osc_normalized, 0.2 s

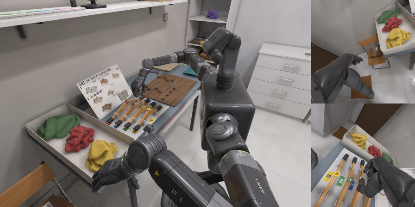R 468 -291 194, 0 -1 -100, 50 87 0, 10, tips 18 29 106, 18 65 107, 6 44 74, -10 40 66, -21 39 60. L 355 382 294, 0 0 -100, -100 0 0, 96, tips 15 12 123, 21 -106 124, 4 -106 125, -13 -107 122, -28 -104 102. Base. Camera 186 653 806, 15 -81 -57, -98 -18 0

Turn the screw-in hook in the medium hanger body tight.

[-0.004, 0.006, 0.002, -0.002, 0.010, 0.613, 0.81, 0.000, 0.000, 0.000, 0.000, 0.000, 0.000, 0.000, 0.000, 0.000, 0.000, 0.000, 0.000, 0.000, 0.000, 0.000, 0.003, -0.001, 0.000, 0.000, 0.000, 0.000, -1.00, 0.000, 0.000, 0.000, 0.000, 0.000, 0.000, 0.000, 0.000, 0.000, 0.000, 0.000, 0.000, 0.000, 0.000, 0.000, 0.000, 0.000, 0.000]
